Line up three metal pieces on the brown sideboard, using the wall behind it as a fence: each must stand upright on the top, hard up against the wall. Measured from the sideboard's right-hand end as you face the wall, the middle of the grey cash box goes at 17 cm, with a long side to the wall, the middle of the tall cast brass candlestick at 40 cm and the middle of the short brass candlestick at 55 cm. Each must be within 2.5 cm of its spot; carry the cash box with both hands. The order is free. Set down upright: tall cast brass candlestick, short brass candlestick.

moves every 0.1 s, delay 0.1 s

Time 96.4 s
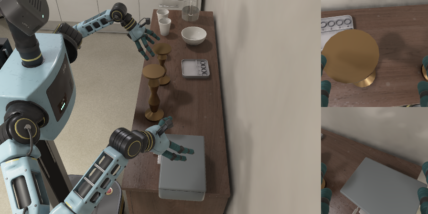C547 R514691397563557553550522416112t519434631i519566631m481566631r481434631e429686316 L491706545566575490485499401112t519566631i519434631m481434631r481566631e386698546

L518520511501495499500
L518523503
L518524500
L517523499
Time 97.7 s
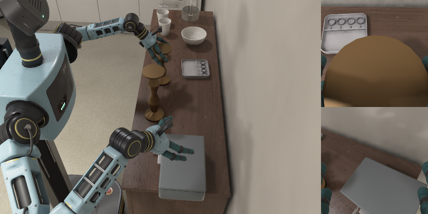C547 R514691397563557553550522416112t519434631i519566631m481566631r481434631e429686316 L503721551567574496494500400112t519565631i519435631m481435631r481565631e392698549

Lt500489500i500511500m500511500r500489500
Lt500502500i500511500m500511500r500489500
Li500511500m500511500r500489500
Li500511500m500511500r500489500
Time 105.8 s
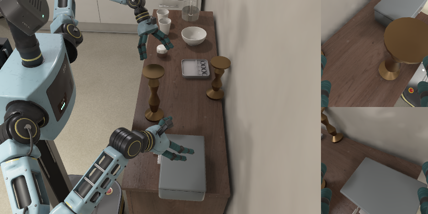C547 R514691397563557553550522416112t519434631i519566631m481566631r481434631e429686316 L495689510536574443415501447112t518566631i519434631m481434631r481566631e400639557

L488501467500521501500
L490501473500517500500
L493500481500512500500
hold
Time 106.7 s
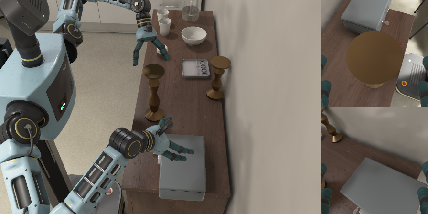C547 R514691397563557553550522416112t519434631i519566631m481566631r481434631e429686316 L490689497519574436404500472112t518566631i519434631m481434631r481566631e408647560

L504519484
L504521483
L504522482
L504522483
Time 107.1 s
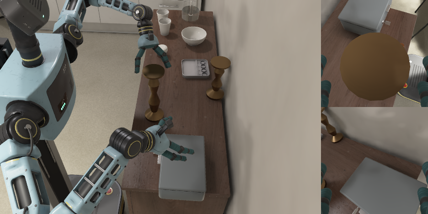C547 R514691397563557553550522416112t519434631i519566631m481566631r481434631e429686316 L492696492519574436404500472112t518566631i519434631m481434631r481566631e413650561

L504520485
L503516487500500500500
L501510492
hold
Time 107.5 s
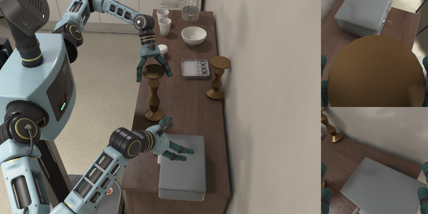C547 R514691397563557553550522416112t519434631i519566631m481566631r481434631e429686316 L494703487519574436404500472112t518566631i519434631m481434631r481566631e418656561

hold
hold
Lt500494500i500506500m500506500r500493500
Lt500488500i500512500m500512500r500487500
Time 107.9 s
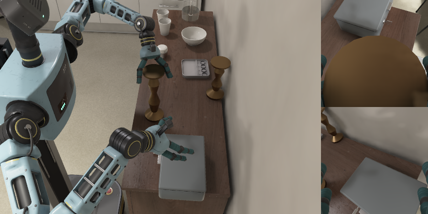C547 R514691397563557553550522416112t519434631i519566631m481566631r481434631e429686316 L494704486519574436404500472112t518566631i519434631m481434631r481566631e418657561

Lt500488500m500512500r500487500
Lt500489500i500510500m500511500r500488500
Lt500489500i500510500m500511500r500488500
Lt500502500i500511500m500511500r500488500
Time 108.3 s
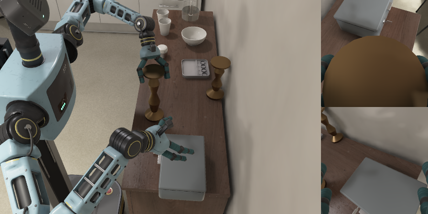C547 R514691397563557553550522416112t519434631i519566631m481566631r481434631e429686316 L494704486519574436404500472089t518552631i519447632m481448631r481551631e418657561

Li500498500m500511500r500488500
Lm500511500r500488500
Lm500511500r500488500
Lm500511500r500488500
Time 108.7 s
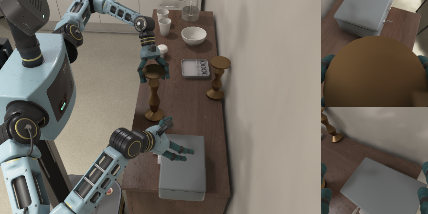C547 R514691397563557553550522416112t519434631i519566631m481566631r481434631e429686316 L494704486519574436404500472092t518555631i519447632m481460632r481537631e418657561

Lm500511500r500488500
Lm500512500r500488500
Li500499499m500513499
Lm500513500r500501500
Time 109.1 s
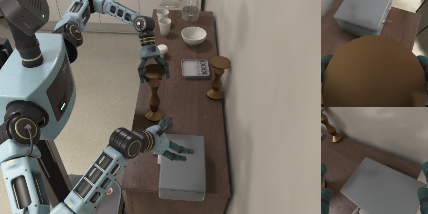C547 R514691397563557553550522416112t519434631i519566631m481566631r481434631e429686316 L494704486519574436404500472093t518555631i519446632m481473632r481526632e418657561

Lt500493501i500510501m500510497r500489497
Lt500479501i500530500m500527489r500471488
Lt500467499i500548494m500540477r500456477
Lt500467497i500547491m500544473r500454473
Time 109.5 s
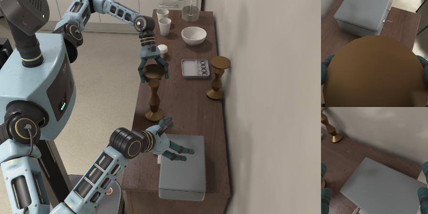C547 R514691397563557553550522416112t519434631i519566631m481566631r481434631e429686316 L494704486519574436404500472080t518550632i519453632m481476632r481526631e418657561

L500498500m500544473
L502488500499498500500
L507479500499496500500t500471498m500543474
L517478500499490499500m500544473
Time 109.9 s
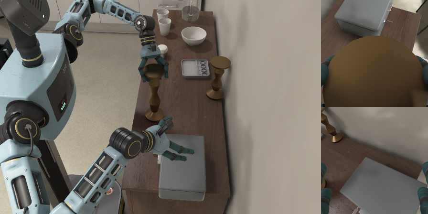C547 R514691397563557553550522416112t519434631i519566631m481566631r481434631e429686316 L495702486519574436404499471077t519548631i519455632m481476631r481525631e419657561

L527484500500484499500
L535492500500479499500
L539496500499477499500
L540498500499476499500m500543474
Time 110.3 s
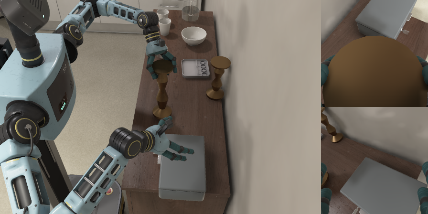C547 R514691397563557553550522416112t519434631i519566631m481566631r481434631e429686316 L505698487531574441412500453077t519548631i519455632m481476631r481525631e423662561

L539498500500476499500
L538498500500476498500
L538498499500476498500
L538499499500476498500
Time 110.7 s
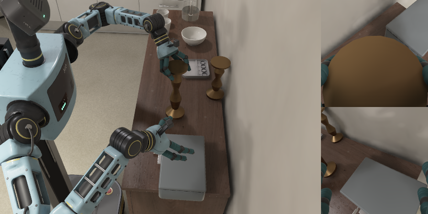C547 R514691397563557553550522416112t519434631i519566631m481566631r481434631e429686316 L520699487547574452428500430077t519548631i519455632m481476631r481525631e431672558

L538499499500476499500
L538498499500476499500
L539498499500476498500
L539498499500476498500
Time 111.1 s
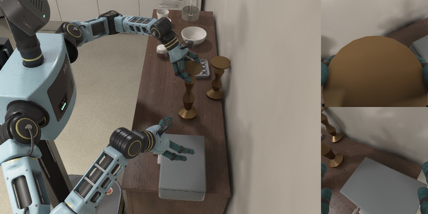C547 R514691397563557553550522416112t519434631i519566631m481566631r481434631e429686316 L534699488559574467451500413077t519548631i519455632m481476631r481525631e442680551

L539498499500476498500
L538498499500476498500
L537498498500478498500
L531497499500481499500
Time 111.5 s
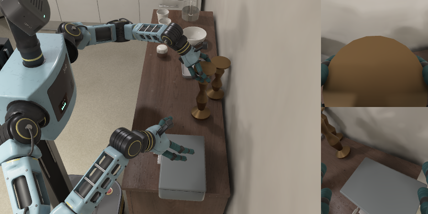C547 R514691397563557553550522416112t519434631i519566631m481566631r481434631e429686316 L549700488566573485478500403077t519548631i519455632m481476631r481525631e453684542

L523497499500486499500
L512497499500492499500
hold
L499496500
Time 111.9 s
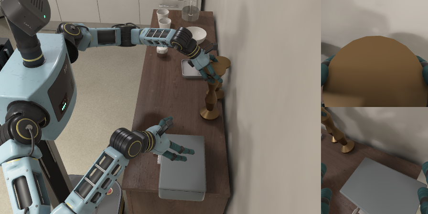C547 R514691397563557553550522416112t519434631i519566631m481566631r481434631e429686316 L557700488568573495493500400077t519548631i519455632m481476631r481525631e461685534

hold
hold
hold
hold
L507500499
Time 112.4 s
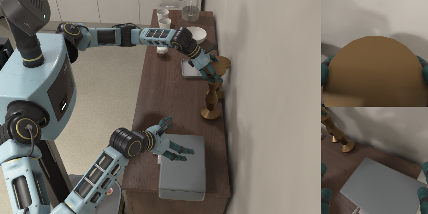C547 R514691397563557553550522416112t519434631i519566631m481566631r481434631e429686316 L558700488569573495493500400077t519548631i519455632m481476631r481525631e461685534

L516503499
L523504498
L524505497
L520502497i500544491r500455475
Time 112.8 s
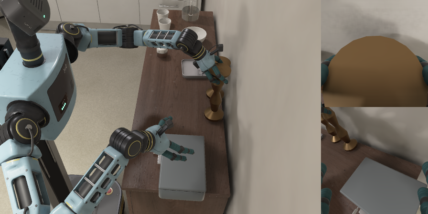C547 R514691397563557553550522416112t519434631i519566631m481566631r481434631e429686316 L564702488568573495493500400077t519548631i519455632m481476631r481525631e463684530

L513501498
L507500499
L503502500500500498500m500542476r500456476
L503503500
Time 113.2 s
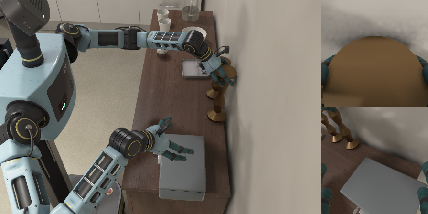C547 R513691397563557553550522416112t519434631i519566631m481566631r481434631e429686316 L568703487568574495493500400077t519548631i519455632m481476631r481525631e467684526

hold
hold
R500500500
L503501500500499498500
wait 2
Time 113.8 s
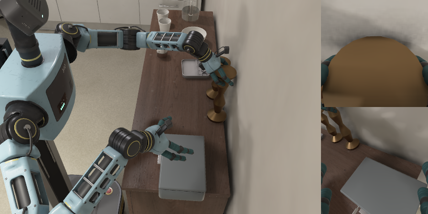C547 R513691397563557553550522416112t519434631i519566631m481566631r481434631e429686316 L568704488568573495493500400077t519548631i519455632m481476631r481525631e467684526

L503502499t500478499i500534496m500533485r500465485
Lt500493500i500512500m500512497r500487497
Lt500501500i500499500m500499500r500501500
Lt500503500i500497500m500497500r500503500
L502502500500500499500t500504501i500496501m500496500r500505500
L500502500t500516500i500483500m500471499r500530499
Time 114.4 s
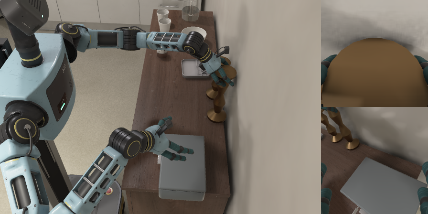C547 R514691397563557553550522416112t519434631i519566631m481566631r481434631e429686316 L569704487569573496494500400082t518550631i519452631m481473631r481528631e467684525

Lt500516500i500479498m500456496r500543497
Lt500511499i500484498m500466498r500536497
R498499500 Lt500502499i500495499m500485498r500514498
Lt500496500i500504500m500499500r500499500
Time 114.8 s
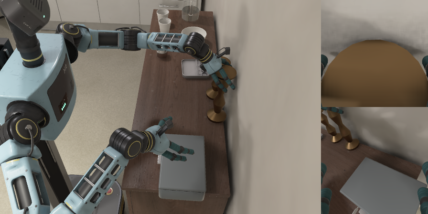C547 R514691397563557553550522416112t519434631i519566631m481566631r481434631e429686316 L570704487569572496494500400112t518567631i519433631m481438631r481563631e467684526

Lt500496500i500506501
Lr500497501
L498498500t500499500
L492491501
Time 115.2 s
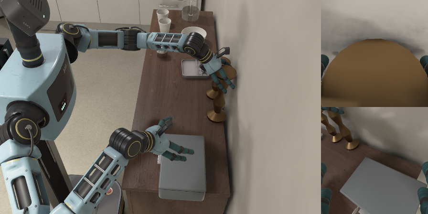C547 R514691397563557553550522416112t519434631i519566631m481566631r481434631e429686316 L570705487569572496494500400109t518563631i519437631m481437631r481563630e467684526

L484483501
L477475502
L472472501
L466475500498499501500
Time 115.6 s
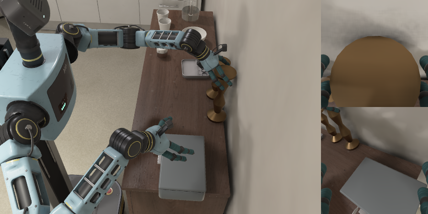C547 R514691397563557553550522416112t519434631i519566631m481566631r481434631e429686316 L565700488569572496494500400109t518562631i519438631m481437631r481562631e465683529

L461481498495498503500
L459489496494497504500e488503514
L463495496493497504500
L474499496
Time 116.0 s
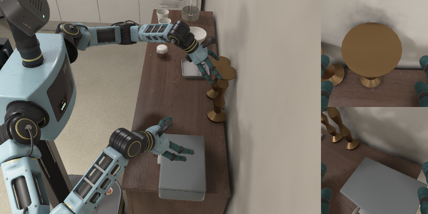C547 R514691397563557553550522416112t519434631i519566631m481566631r481434631e429686316 L553693487568573494496496400109t518562631i519438631m481437631r481562631e461683535

hold
hold
hold
hold
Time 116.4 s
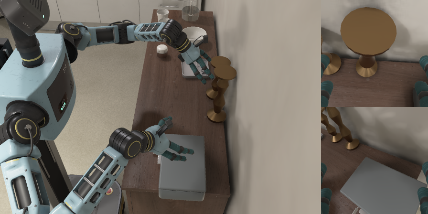C547 R514691397563557553550522416112t519434631i519566631m481566631r481434631e429686316 L546693486567574492498492400109t518562631i519438631m481437631r481562631e458684537

R499505495503503503500t500506500i500494500m500494500r500506500 L496505497496498502500t500494500i500506500m500507500r500494500
R499511489507506506500t500512500i500488500m500488500r500512500 L493511494492496503500t500488500i500512500m500513500r500488500
R500516482511509509500t500512500 L491517490487493505500t500488500i500512500m500513500r500488500
R500519479513510510500t500511500i500489500m500489500r500511500 L490521489484492507500t500488500i500511500m500513500r500488500
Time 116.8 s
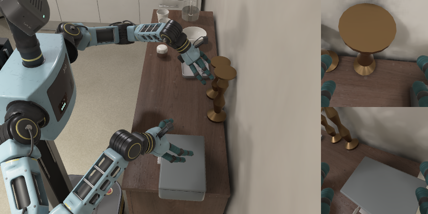C547 R514693396563557553547526416105t519440632i519561632m481561632r481439632e428686315 L546694485565575490500487401097t518556631i519443631m481443631r481557631e458684537

R500520478514511511500t500511500i500489500m500489500r500511500 L489523488483492508500t500488500i500511500m500513500r500488500
R500521478514511512500t500511500i500489500m500489500r500511500 L488523488482492508500t500488500i500511500m500513500r500488500
R500521477514512512500t500511500i500489500m500489500r500511500 L488523488482492507500t500488500i500511500m500512500r500488500
R500522478514512513500t500511500i500490500m500490500r500510500 L488522488482492507500t500488500i500511500m500512500r500488500
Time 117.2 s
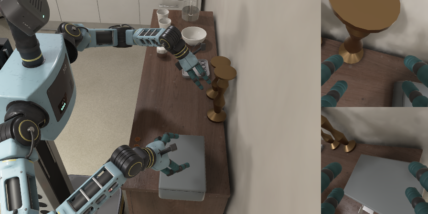C547 R514700388562557554531546417077t519455631i519547632m481547632r481453632e421684313 L542702480560578481511468406069t518541631i519456631m481458631r481543631e456689537

R500522478514512512500t500511500i500489500m500489500r500511500 L489522488483491508500t500488500i500511500m500512500r500488500
R500521479514511512500t500512500i500489500m500489500r500511500 L489522488483491508500t500488500i500512500m500512500r500488500
R500521480514511512500t500512500i500489500m500489500r500511500 L490522488482492508500t500492500i500512500m500512500r500488500
R501521481514511513500t500512499i500488499m500488499r500512499 L489522489482492507500t500495500i500511500m500505500r500495500
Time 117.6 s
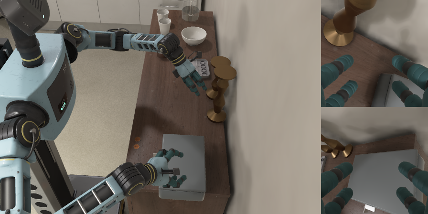C547 R515708380561556556511563423051t519468632i519535632m481535632r481465632e415683311 L539710476556578470525451417042t518527631i519469632m481472631r481529631e452694537

R501521483513512512500t500506499i500488499m500488499r500512499 L489522490482492507500t500496500i500506500m500505500r500494500
R501522485513512512500t500504500i500494500m500494500r500506500 L489522490483491508500t500497499i500504499m500503499r500496499
R500522486514512512500i500495500m500495500r500505500 L489522489483492508500t500491497i500513496m500514496r500485496
R501522487514511512500t500504499i500495499m500495499r500505499 L489522488482492508500t500499500i500502500m500501500r500498500e485518496
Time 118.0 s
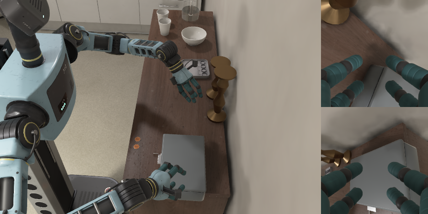C547 R516716374560556557491575435029t519478631i519523631m481523631r481477631e413682310 L535718471553575459537437432026t518520631i519478631m481479631r481522631e447699538

R501522488514511512500t500510496i500485495m500485495r500515495 L489522489482492507500t500502501
R501522490514511512500t500501500i500499500m500499500r500501500 L488523489482491507500
R501521492514512513500t500497501 L488523489483491507500r500503501
R501521493513512513500 L488523488483491508500
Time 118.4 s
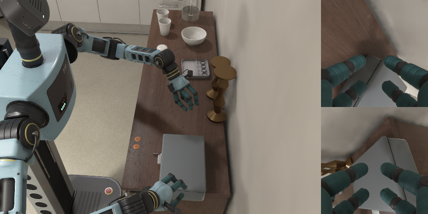C547 R516724370560555558471583452013t519485629i519514629m481514629r481486629e412685311 L532726467551569449550428452022t518520631i519481631m481481631r481518631e441705537

R501521494513512512500 L489523488482492508500
R501521495514512512500 L489524488482492508500
R501521495514511512500 L488524488482492507500
R501521495514511512500 L488523488483492507500
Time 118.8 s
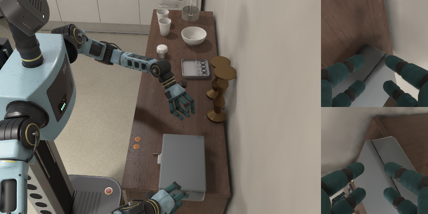C547 R517731367560555559452583472024t519480631i519520631m481520631r481480631e412689312 L528734462550562440561425474024t518520631i519480631m481480631r481520631e435711535

R501521495514512512500 L489520490486493506500
R501521496513512512500 L492516492489494504500
R501518496511510510500 L495509496
R501514497509507508500 L498504498497499501500
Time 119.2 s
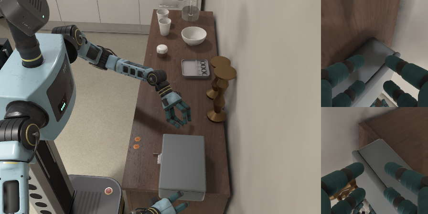C547 R518739366560553560437578494024t519480631i519520631m481520631r481480631e412693314 L524742458552554434568427493024t518520631i519480631m481480631r481520631e429715532

R500508498
R500503500502502502500
R499500500
hold
